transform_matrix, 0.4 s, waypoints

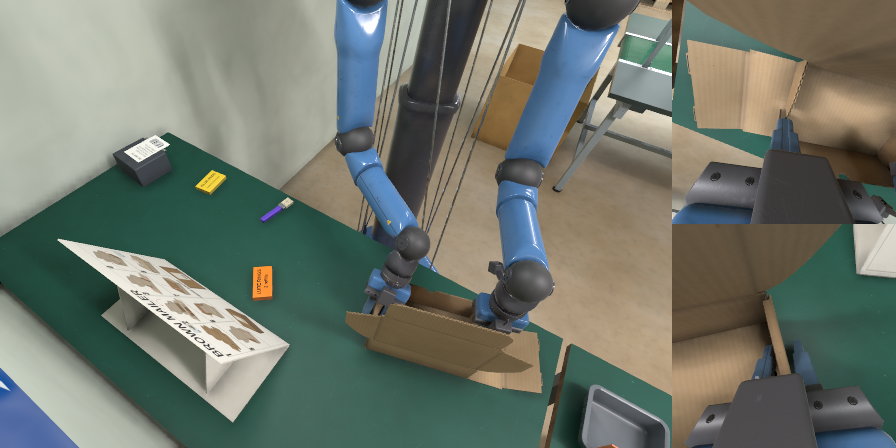R 484 -111 26, 48 -29 -83, -26 -95 19, 27. L 499 137 79, 0 0 -100, -12 -99 0, 0. Base. Camera 859 -193 841, -63 -3 -78, -11 99 5
right matrix: 0.841 -0.255 0.478 0.484 -0.122 -0.949 -0.292 -0.111 0.528 0.187 -0.829 0.026; gripper: 0.027
left matrix: 0.992 -0.124 -0.002 0.499 -0.124 -0.992 0.002 0.137 -0.002 -0.001 -1.000 0.079; gripper: 0.000
base: 0.000 0.000 0.000

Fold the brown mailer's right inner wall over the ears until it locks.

right matrix: 0.828 -0.273 0.489 0.482 -0.120 -0.939 -0.322 -0.116 0.547 0.208 -0.811 0.013; gripper: 0.026
left matrix: 0.986 -0.167 -0.002 0.504 -0.167 -0.986 0.002 0.134 -0.002 -0.001 -1.000 0.078
base: 0.000 0.000 0.001
